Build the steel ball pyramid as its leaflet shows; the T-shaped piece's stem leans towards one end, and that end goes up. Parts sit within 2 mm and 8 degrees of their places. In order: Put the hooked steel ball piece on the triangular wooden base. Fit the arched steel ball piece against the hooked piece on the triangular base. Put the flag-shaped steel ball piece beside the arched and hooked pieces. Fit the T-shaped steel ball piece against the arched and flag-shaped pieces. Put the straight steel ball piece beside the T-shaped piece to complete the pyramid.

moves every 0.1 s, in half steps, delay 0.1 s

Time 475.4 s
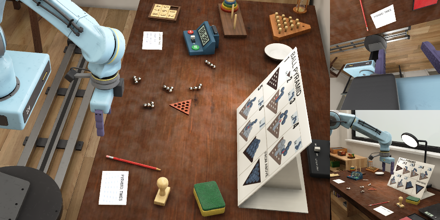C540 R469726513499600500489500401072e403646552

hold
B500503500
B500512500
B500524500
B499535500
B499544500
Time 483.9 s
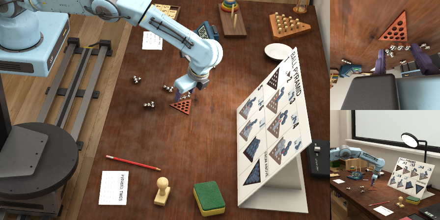C540 R526786612480595525425502434052e464707623

R497532505
R501528502
R500520500
R500514500
R500508500
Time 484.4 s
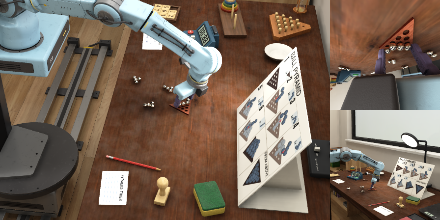C540 R526793613479595525425501434052e466711624

hold
hold
R500500500500498500515
R500502500500498500506
hold
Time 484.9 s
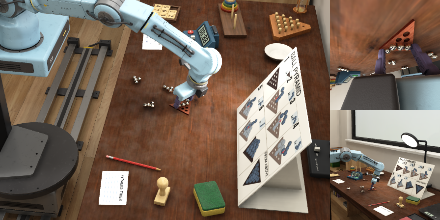C540 R526794613479595525426501433055e466712624

hold
R502496499
R502494501
R504484501
R504468499
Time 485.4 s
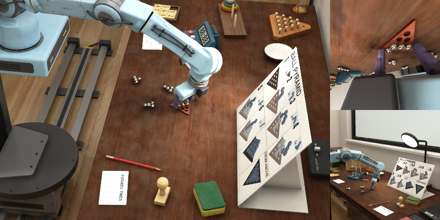C540 R526793613479595525426501433058e466712624

R497452495502502501500
R482442494507506504500
R461450492517514510500
R433474489527520518500
R415504485533524522500
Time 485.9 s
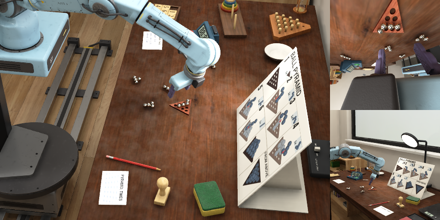C540 R521780612476591535421502439058e463704621

R411524484536526526500
R422534488531522525500
R448532491521514517500
R472520497513508509500
R489510499
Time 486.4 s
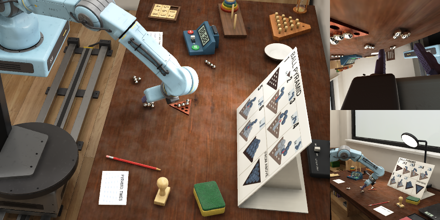C540 R502786609470573561410501456058e454706608

hold
hold
R486510502501502502494
R474518505e486492485
R478524502500502500500
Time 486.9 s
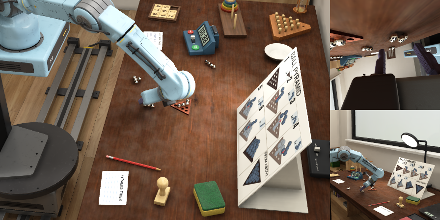C540 R499789609470572563410500457055e453706607

R490526501500502500500
R496522499
R498514499
R499508498
hold
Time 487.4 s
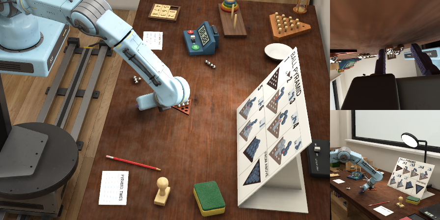C540 R497794610471572563409500458052e452708604

R500500500
hold
R500500500500500500460
R500500500500500500460
R500500500500500500460
R500500500500500500460
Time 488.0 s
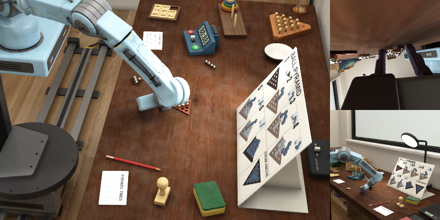C540 R497794610471572563409500458040e452708604

hold
hold
R500498500
R500486500
R500472500
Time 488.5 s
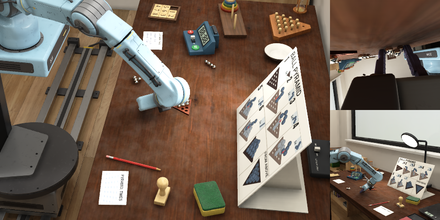C540 R497794610471572563409500458038e452708604

R500458500
R500452500
R498468501
R500488500
R500500500
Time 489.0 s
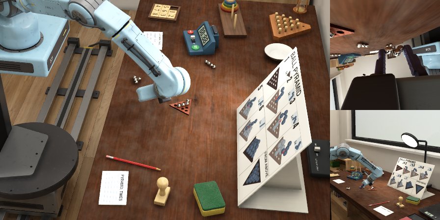C540 R497784610471572563409500458038e451701605

hold
hold
hold
R504500501498494492500
R513498501497486482500
R521496503495474466500
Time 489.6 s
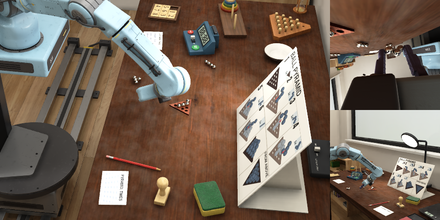C540 R497784610471573562410502456038e450701605

R530496504491462453500
R532494504488456447500
R532496504486454448500
R532498504485452452500
R532498502482450455500
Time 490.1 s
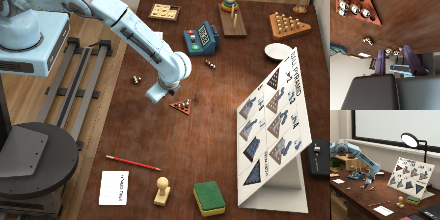C540 R505784610485587547438529427038e448693606

R532500502480448456500e485476500
R530500502478448458500e487480499
R532500502475446461500e493480504
R532502502472446464500
R531502500470446465500
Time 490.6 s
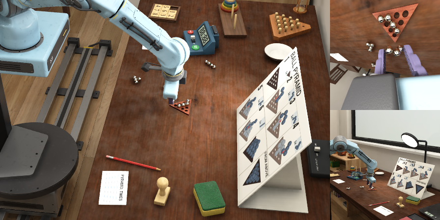C540 R513784611504596526494527404038e445687607

R529502499471448470500
R522502498476462480500
R515502500484476488500
R506500498492490494500
hold
